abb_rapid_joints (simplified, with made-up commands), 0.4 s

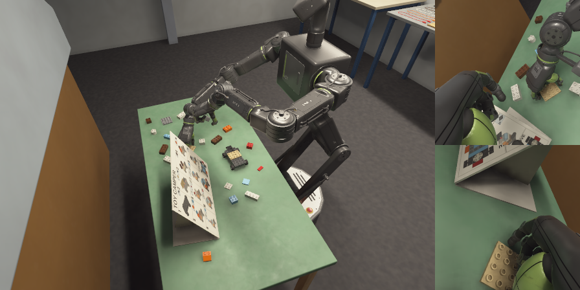R joints 54 22 -70 49 87 -42 -44, 596 -127 753, 1 0 -100, 58 82 0, 49, tips 15 3 123, 15 89 124, 6 44 74, -9 40 65, -21 39 60. L joints 89 26 -91 99 65 -59 43, 516 -6 1009, -1 0 -100, -80 59 0, 40, tips 15 -9 115, 15 -85 117, 7 -44 74, -10 -40 66, -21 -39 60. Torso joints 458. Base. Camera 696 921 1773, -17 -70 -69, -96 29 -5
T_ROB_R: MoveAbsJ [54.2,22.4,-70.1,49.3,87.3,-41.6,-44.0], v10, fine, tool0;
T_ROB_R: g_MoveTo 48.5;
T_ROB_R: Set_thumb [15.1,2.9,123.3];
T_ROB_R: Set_index [15.0,89.0,124.0];
T_ROB_R: Set_middle [6.0,43.7,74.2];
T_ROB_R: Set_ring [-9.4,40.4,65.5];
T_ROB_R: Set_little [-21.5,39.1,59.5];
T_ROB_L: MoveAbsJ [89.5,26.4,-91.4,98.8,65.4,-59.3,43.0], v10, fine, tool0;
T_ROB_L: g_MoveTo 39.8;
T_ROB_L: Set_thumb [15.4,-9.4,115.3];
T_ROB_L: Set_index [15.3,-84.6,116.8];
T_ROB_L: Set_middle [6.6,-43.7,74.4];
T_ROB_L: Set_ring [-9.8,-40.0,66.3];
T_ROB_L: Set_little [-20.9,-39.3,59.6];
Set_torso [458.2];
Set_base [0.0,0.0,0.0];

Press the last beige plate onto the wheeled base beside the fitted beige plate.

T_ROB_R: MoveAbsJ [53.5,22.2,-70.0,48.7,87.5,-41.1,-44.9], v30, fine, tool0;
T_ROB_R: g_MoveTo 35.4;
T_ROB_R: Set_thumb [15.3,12.7,110.7];
T_ROB_R: Set_index [15.5,80.3,109.9];
T_ROB_R: Set_middle [6.0,43.8,73.7];
T_ROB_R: Set_ring [-9.4,40.4,65.6];
T_ROB_R: Set_little [-21.2,39.0,58.7];
T_ROB_L: MoveAbsJ [89.5,26.4,-91.3,99.0,65.3,-59.4,43.2], v10, fine, tool0;
T_ROB_L: g_MoveTo 40.1;
T_ROB_L: Set_thumb [15.5,-9.2,115.3];
T_ROB_L: Set_index [15.3,-84.5,116.7];
T_ROB_L: Set_middle [6.7,-43.9,73.6];
T_ROB_L: Set_ring [-9.8,-39.9,66.0];
T_ROB_L: Set_little [-21.5,-39.3,58.9];
Set_base [0.0,0.1,0.0];
